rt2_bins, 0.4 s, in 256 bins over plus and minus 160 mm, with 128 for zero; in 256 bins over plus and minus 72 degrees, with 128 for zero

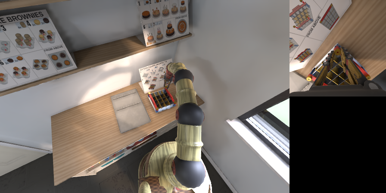R 806 -135 924, 0 0 -100, -47 -88 0, 23. Base. Camera 55 183 1866, 56 -5 -83, -9 -100 0

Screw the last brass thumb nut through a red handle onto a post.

0 128 129 127 128 128 128 227 128 128 128
